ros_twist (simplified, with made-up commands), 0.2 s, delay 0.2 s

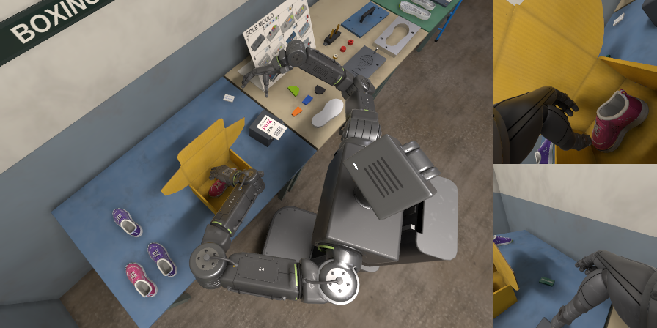R 453 -379 255, 11 52 -84, 99 -12 5, 81, tips 13 -10 103, 18 89 104, 3 90 105, -11 90 102, -24 88 86. L 475 -36 118, 29 18 -94, -86 47 -17, 44, tips 14 -11 105, 17 -67 106, 2 -67 106, -11 -63 102, -23 -64 92. Base. Camera 280 266 1084, 12 -38 -92, -95 -31 1

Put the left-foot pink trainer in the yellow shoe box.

right_twist: {linear: {x: 0.000, y: 0.002, z: 0.001}, angular: {x: 0.00, y: 0.00, z: 0.00}}
right_gripper: {position: 0.081}
right_thumb: {thumb_x: 0.000, thumb_y: 0.000, thumb_z: 0.000}
right_index: {index_x: 0.000, index_y: 0.000, index_z: 0.000}
right_middle: {middle_x: 0.000, middle_y: 0.000, middle_z: 0.000}
right_ring: {ring_x: 0.000, ring_y: 0.000, ring_z: 0.000}
right_little: {little_x: 0.000, little_y: 0.000, little_z: 0.000}
left_twist: {linear: {x: 0.106, y: 0.205, z: 0.013}, angular: {x: -0.11, y: -0.01, z: 0.15}}
left_gripper: {position: 0.052}
left_thumb: {thumb_x: 0.000, thumb_y: 0.000, thumb_z: 0.000}
left_index: {index_x: 0.000, index_y: 0.000, index_z: 0.000}
left_middle: {middle_x: 0.000, middle_y: 0.000, middle_z: 0.000}
left_ring: {ring_x: 0.000, ring_y: 0.000, ring_z: 0.000}
left_little: {little_x: 0.000, little_y: 0.000, little_z: 0.000}
cmd_vel: {linear: {x: 0.000, y: 0.000}, angular: {z: 0.00}}
